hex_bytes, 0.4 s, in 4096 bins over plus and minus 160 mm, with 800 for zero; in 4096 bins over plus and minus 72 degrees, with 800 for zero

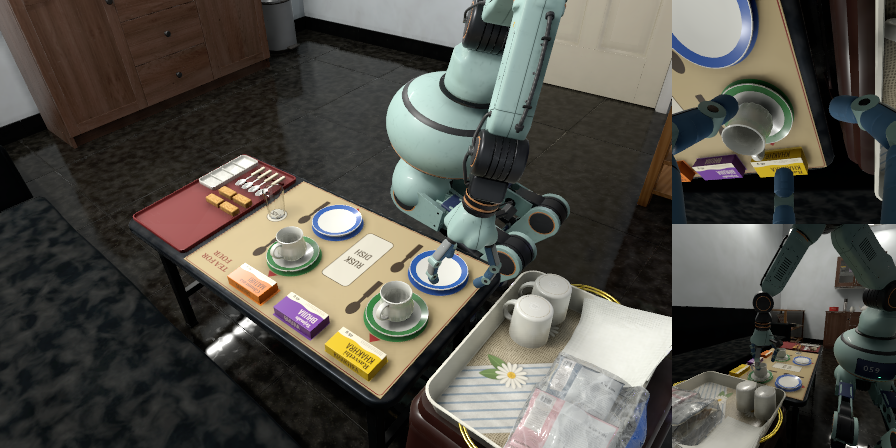R 170 668 692, -20 98 3, 0 3 -100, 79, tips 0 -47 147, 40 24 146, -41 24 147. Base. Camera 1240, -5 62 79, 100 8 0

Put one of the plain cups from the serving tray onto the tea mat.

D4A8A76128048CAA7A72B800800800800800800800800800800800800
